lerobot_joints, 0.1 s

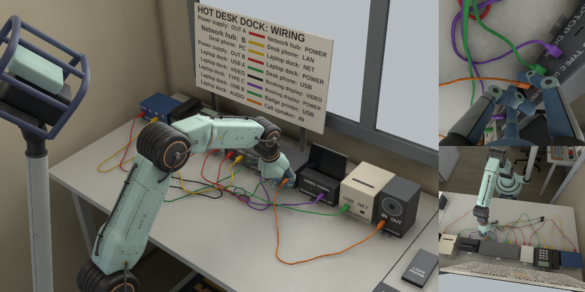R joints 9 18 85 6 47 -11, 604 -75 41, 29 0 -96, 96 -1 29, 29, tips 0 28 102, 17 10 146, -16 10 147. Torso joints 41. Base. Camera -504 -883 1179, 59 56 -58, 65 -76 -7
{"j1.pos": 8.8, "j2.pos": 17.6, "j3.pos": 85.0, "j4.pos": 6.3, "j5.pos": 47.0, "j6.pos": -11.2, "grip.pos": 20, "thumb_x.pos": 0.0, "thumb_y.pos": 28.4, "thumb_z.pos": 102.3, "index_x.pos": 16.7, "index_y.pos": 9.9, "index_z.pos": 146.3, "middle_x.pos": -16.4, "middle_y.pos": 9.7, "middle_z.pos": 146.9, "t1.pos": 41.3, "forward.pos": 0.0, "left.pos": 0.0, "turn_left.pos": 0.0}

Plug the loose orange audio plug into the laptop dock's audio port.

{"j1.pos": 8.7, "j2.pos": 17.6, "j3.pos": 84.8, "j4.pos": 5.9, "j5.pos": 47.8, "j6.pos": -11.4, "grip.pos": 20, "thumb_x.pos": 0.0, "thumb_y.pos": 28.8, "thumb_z.pos": 102.7, "index_x.pos": 16.9, "index_y.pos": 9.7, "index_z.pos": 146.3, "middle_x.pos": -16.8, "middle_y.pos": 9.7, "middle_z.pos": 146.7, "t1.pos": 41.3, "forward.pos": 0.0, "left.pos": 0.0, "turn_left.pos": 0.0}
